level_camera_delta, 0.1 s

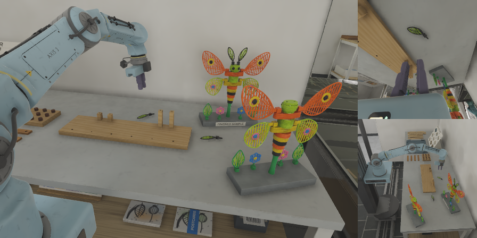R -138 313 926, 13 99 -5, 36 0 93, 17. Base. Camera 464, 2 45 89, 100 -4 0

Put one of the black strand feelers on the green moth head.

R503528518497472487500 B500500500
